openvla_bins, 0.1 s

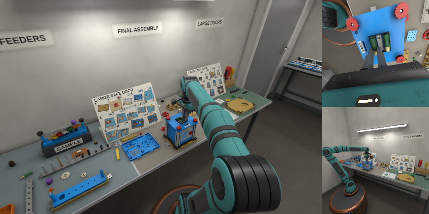R 146 65 959, -1 83 56, -55 -47 69, 12. Base. Camera 771, 1 -83 -56

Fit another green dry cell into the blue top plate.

128 129 129 128 128 128 0 128 128 128
